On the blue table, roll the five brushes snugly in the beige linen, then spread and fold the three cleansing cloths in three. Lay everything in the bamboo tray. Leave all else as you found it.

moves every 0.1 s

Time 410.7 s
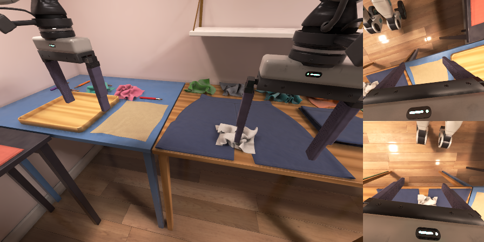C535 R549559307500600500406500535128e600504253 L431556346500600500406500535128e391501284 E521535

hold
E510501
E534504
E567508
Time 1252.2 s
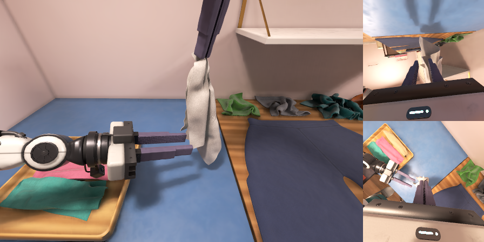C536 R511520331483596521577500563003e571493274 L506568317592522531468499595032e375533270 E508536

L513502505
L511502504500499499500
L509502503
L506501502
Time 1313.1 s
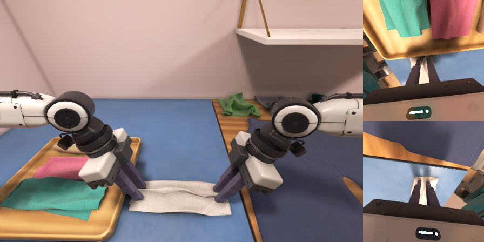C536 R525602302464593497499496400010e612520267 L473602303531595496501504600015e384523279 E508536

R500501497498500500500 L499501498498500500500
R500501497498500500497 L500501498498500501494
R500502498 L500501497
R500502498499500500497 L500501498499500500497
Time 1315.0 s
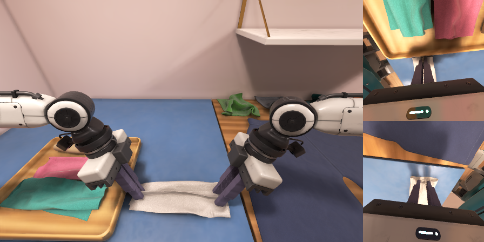C536 R525602300464593494499493400021e612520268 L473602302531595493501507600004e383524280 E508536

R500503503501500500505
R500503503
R500503504501500500505
R500503504501500500500
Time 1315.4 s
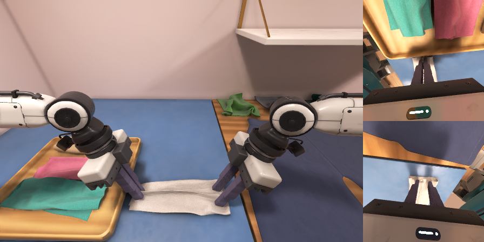C536 R525602301464593495499494400030e612520268 L473602302531595493501507600004e383524280 E508536

R500503504501500500504
R500502504501500500500
R500502504
R500502503
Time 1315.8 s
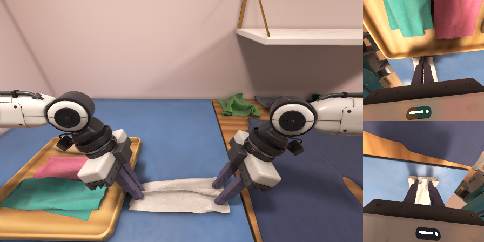C536 R525602303464593496499496400034e612521268 L473602302531595493501507600004e383524280 E508536

R500502503500500500500
R500502503
hold
R500502502
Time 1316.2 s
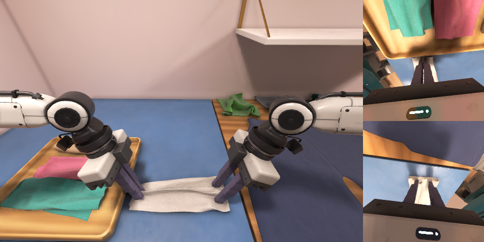C536 R525602304464593497499496400034e612521268 L473602302531595493501507600004e383524280 E508536

hold
hold
hold
hold
R500503500502500500500
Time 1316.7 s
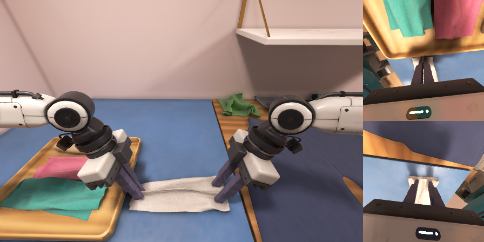C536 R525602304464593497499496400034e612521269 L473602302531595493501507600004e383524280 E508536

R500503500503500500496e499495498
R500503500e499496499
L500501500
hold
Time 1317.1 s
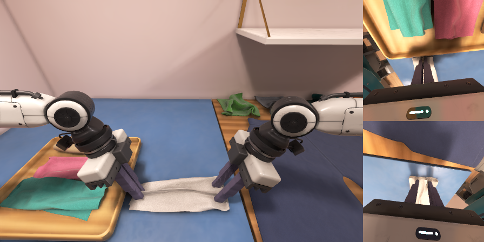C536 R525602304464593499499499400030e612519268 L473602302531595493501507600004e383524280 E508536

R500503500500500500496
hold
R500503500500500500496
hold
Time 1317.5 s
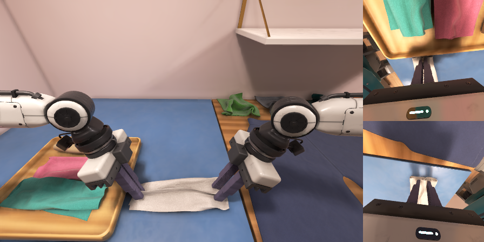C536 R525602304464593499499499400023e612519268 L473602302531595493501507600004e383524280 E508536

R500503499500501499497
hold
R500503498
R500503497
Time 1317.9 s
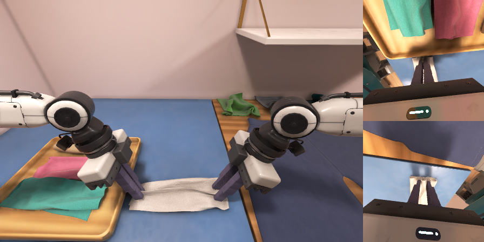C536 R525602303464593500498499400020e612519268 L473602302531595493501507600004e383524280 E508536

R500503497
R500503497
R500503497
hold
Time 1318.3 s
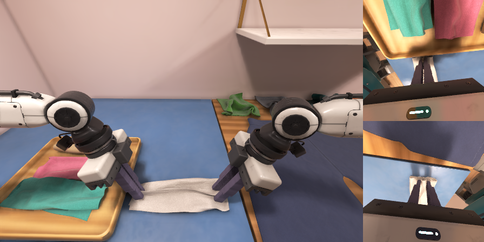C536 R525602303464593500498499400020e612519267 L473602302531595493501507600004e383524280 E508536

hold
hold
R501503498499500500495
hold
hold
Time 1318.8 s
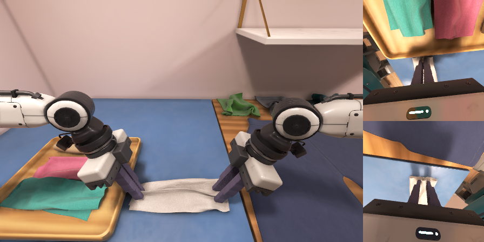C536 R525602302464593500498499400020e612519267 L473602302531595493501507600004e383524280 E508536

R500503499
hold
hold
R500503500500500500495
hold
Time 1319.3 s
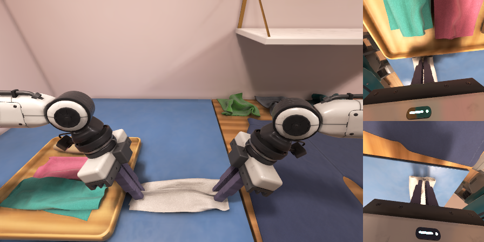C536 R525602302464593499499499400012e612519267 L473602302531595493501507600004e383524280 E508536

R500503499500500500496
R500503498
R500503498499500500497
R500503497
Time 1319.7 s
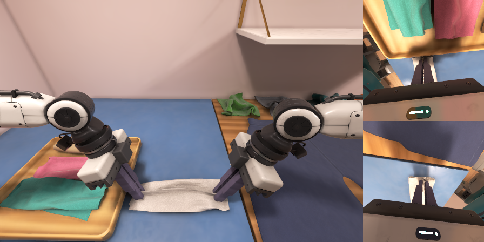C536 R525602302464593499499499400008e613519267 L473602302531595493501507600004e383524280 E508536

R500503497
R500503496
R501503497499500499497
hold
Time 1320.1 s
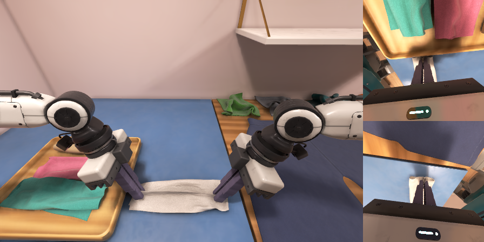C536 R525602301464593499499498400004e613519267 L473602302531595493501507600004e383524280 E508536

hold
hold
R500502499499500500497
R500501499 L500500500
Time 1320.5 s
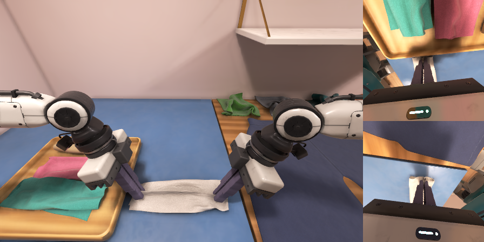C536 R525602301464593498499498400004e613519267 L473602302531595493501507600004e383524279 E508536

R500500499 L500498500501500500500
R500497499 L500497500502500500500
R500495500 L500495501503500500500
R500494501 L500494501
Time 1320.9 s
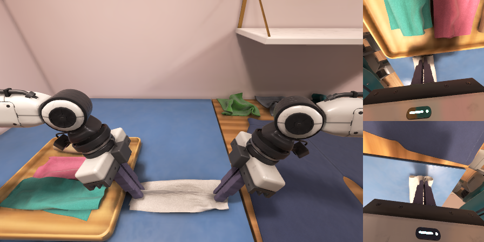C536 R525600300464593498499497400003e613519267 L473600302531595496501504600004e383523279 E508536

R500492501501500500500 L500493500502500500500
R500491500 L500492500
R500491500501500500500 L500491500501500500500e500493497
R500491500 L500491500501500500500
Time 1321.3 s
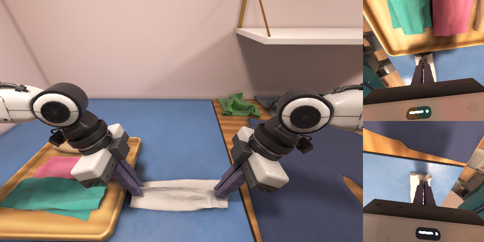C536 R525596300464593499499499400003e613517265 L473596302531595498501501600004e382521277 E508536

R500491500501500500500 L500491500
R500492500 L500492500501500500500
R500494500 L500494501
R500496500 L500496500
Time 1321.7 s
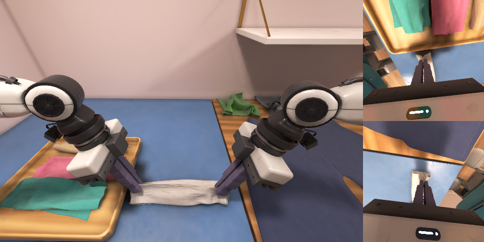C536 R525593300464593500498500400003e613516265 L473593302531595499501500600004e382520276 E508536

R500498500 L500498500
R500499500
hold
hold
R500494500501500500500e499494498 L499494500
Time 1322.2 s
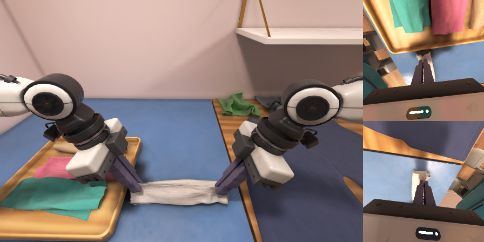C536 R525593300464593500498500400003e613516264 L473593302531595499501500600004e382520276 E508536

R499487499e499492496 L499487499
R499479498e499491495 L498479498
R498474498e499490495 L497474498
R494471497e496488497 L494470497
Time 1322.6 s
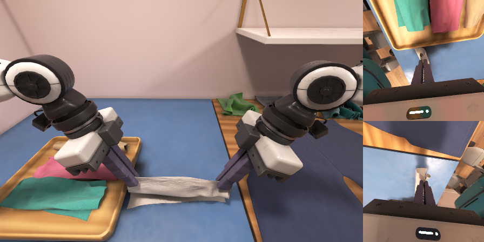C536 R524584300464593501498501400003e613511262 L472584301531595500501500600004e381518274 E508536

R489470496499499501500e493487499 L489470497500500501500
R483472496 L483473497
R478475496500500501500 L479475496500501501500
R474478496500500502500 L474478496
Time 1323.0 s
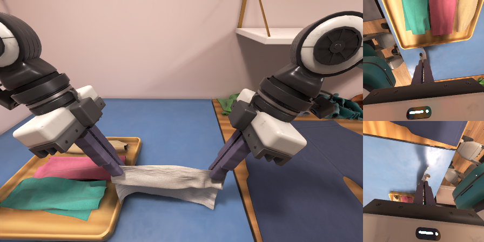C536 R517571298463593501499500400003e609506263 L465571300531595500502500600004e377517268 E508536

R472481496500500502500 L472482496500500502500
R470486497500500502500 L470488496
R467491497500500502500e478489509 L468492497
R465495496500500502500e476490510 L465496497499500502500
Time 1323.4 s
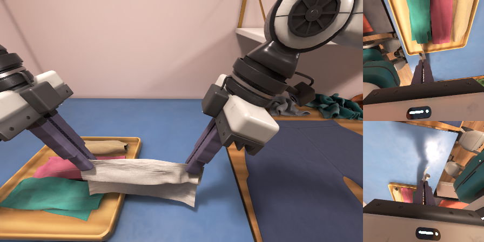C536 R504565296461592500499500400003e599501267 L452565298529596500501500600004e371523260 E508536

R465498497500500502500e475492511 L464498496
R465499497500500502500e475494511 L465499497500500502500
R464499497500500502500e474494510 L465499497
R464499497501500502500e473495509 L465499497
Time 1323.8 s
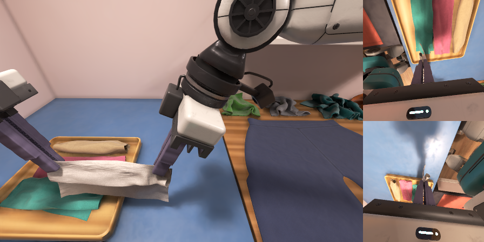C536 R488564295459591500499500400003e587498272 L436565296528596500501500600004e367532251 E508536

R465499497501500502500e473496507 L465499497500500502500
R466499497500500502500e473497506 L466500497
R468499497500500502500e474498506 L468500497
R470500497500500502500e476498505 L470500497
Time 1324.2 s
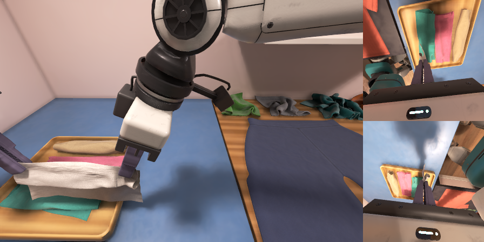C536 R472564293457590500499500400003e574496275 L421564295527596500501500600004e365539245 E508536

R473501497 L473501496500500502500
R480501498500500501500 L480502497
R487500499e494501501 L487502499e499501493
R490500499e493500500 L490501499e499497492
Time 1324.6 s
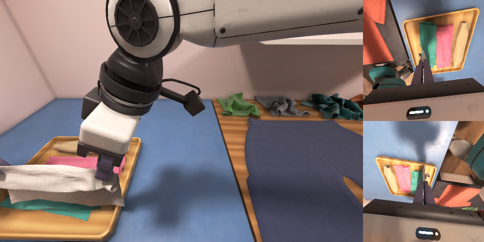C536 R463564292455590500499500400003e567496277 L412565294526597500501500600004e364543241 E508536

R490501499500500501500e492499500 L490501499e499496491
R489501499e492499500 L489500499e499497492
R485501498 L485500498e499497489
R478501497500500501500e490497500 L478501497500500501500e499496485
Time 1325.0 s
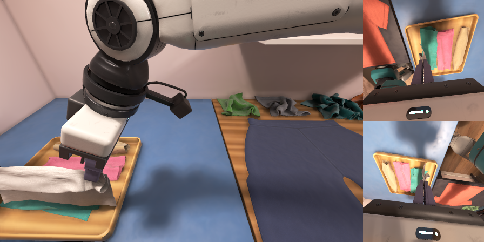C536 R458565291455589500499500400003e561496277 L406565293525597499502500600004e363542236 E508536

R476502497e480504501 L475502496e499495483
R477502498500500501500 L477502497e501494485
R481500498 L482501498
R486499499 L487501498
